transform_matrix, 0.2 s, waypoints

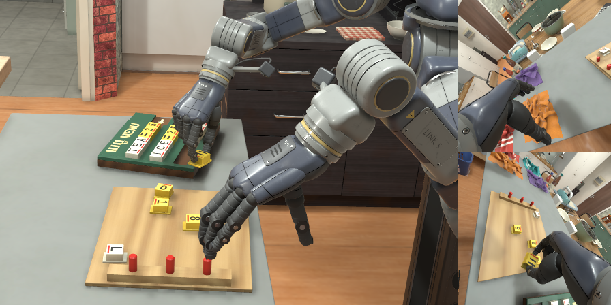R 431 -21 99, 1 1 -100, 66 75 1, 12, tips 15 29 124, 15 66 125, 6 45 62, -10 42 56, -22 42 51. L 428 549 248, 0 0 -100, -100 0 0, 96, tips 15 12 123, 21 -106 124, 4 -106 125, -13 -107 122, -28 -104 102. Base. Camera 596 1319 716, -15 -90 -41, -99 14 5
right matrix: -0.753 0.658 0.012 0.431 0.659 0.752 0.008 -0.021 -0.003 0.014 -1.000 0.099; gripper: 0.012; thumb: 0.015 0.029 0.124; index: 0.015 0.066 0.125; middle: 0.006 0.045 0.062; ring: -0.010 0.042 0.056; little: -0.022 0.042 0.051
left matrix: 0.000 -1.000 -0.002 0.428 -1.000 0.000 -0.002 0.549 0.002 0.002 -1.000 0.248; gripper: 0.096; thumb: 0.015 0.012 0.123; index: 0.021 -0.106 0.124; middle: 0.004 -0.106 0.125; ring: -0.013 -0.107 0.122; little: -0.028 -0.104 0.102
base: 0.000 0.000 0.000

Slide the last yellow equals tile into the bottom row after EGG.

right matrix: -0.905 0.425 0.006 0.424 0.425 0.905 0.007 -0.070 -0.003 0.009 -1.000 0.099; gripper: 0.000; thumb: 0.016 0.042 0.120; index: 0.017 0.052 0.121; ring: -0.011 0.043 0.056
left matrix: 0.000 -1.000 -0.002 0.428 -1.000 0.000 -0.001 0.549 0.001 0.002 -1.000 0.248
